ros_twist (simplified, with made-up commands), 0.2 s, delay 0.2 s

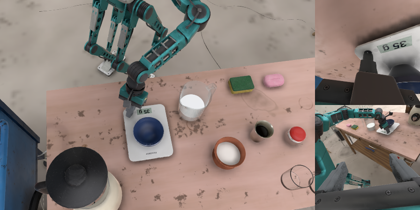R 356 -89 358, -9 89 -45, 99 5 -9, 94. L 508 467 35, 37 6 -93, -13 99 1, 0. Camera 837 778 1065, -37 -21 -90, -58 82 4

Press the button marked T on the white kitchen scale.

right_twist: {linear: {x: 0.000, y: 0.000, z: 0.000}, angular: {x: 0.00, y: 0.00, z: 0.00}}
right_gripper: {position: 0.094}
left_twist: {linear: {x: -0.003, y: -0.004, z: 0.045}, angular: {x: 0.00, y: 0.00, z: 0.00}}
left_gripper: {position: 0.000}
